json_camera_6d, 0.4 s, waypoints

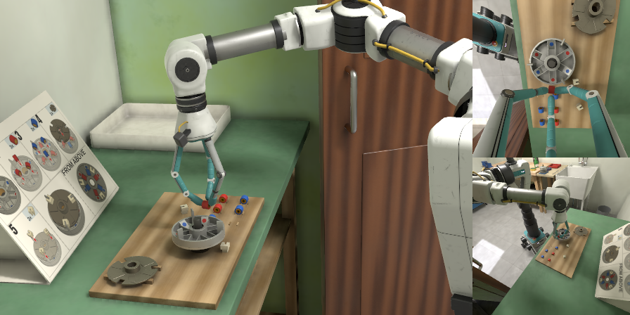R -61 87 1389, 12 91 40, -68 -22 70, 13, tips 0 -14 199, 12 8 199, -9 5 198. Base. Camera 722, -6 -92 -40
{"arm": {"position": [-0.061, 0.087, 1.389], "rotation": [-0.721, 0.358, -0.593, -0.682, -0.216, 0.699], "gripper": 0.013, "thumb": [0.000, -0.014, 0.199], "index": [0.012, 0.008, 0.199], "middle": [-0.009, 0.005, 0.198]}, "base": [0.000, 0.000, 0.000]}

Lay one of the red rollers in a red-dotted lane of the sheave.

{"arm": {"position": [-0.073, 0.089, 1.363], "rotation": [-0.539, 0.528, -0.656, -0.827, -0.187, 0.530], "gripper": 0.010, "thumb": [0.000, -0.012, 0.198], "index": [0.010, 0.006, 0.198], "middle": [-0.009, 0.005, 0.198]}, "base": [0.000, 0.000, 0.000]}
